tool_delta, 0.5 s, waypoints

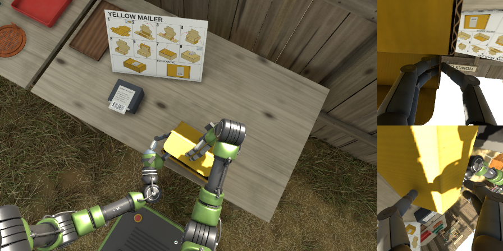R 34 1126 225, -58 77 -25, -43 -55 -71, 90, tips 0 -54 146, 12 53 146, -12 53 147. L -68 1196 281, 59 -5 81, -81 -6 59, 0, tips 0 7 145, 12 -7 146, -12 -7 147. Base. Camera 2179, 0 96 27, 100 0 0

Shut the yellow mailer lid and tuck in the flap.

R506500510517499495473t500515500i500484500m500486500 L501500498500500500500t500503500i500498500m500498500 B500500500
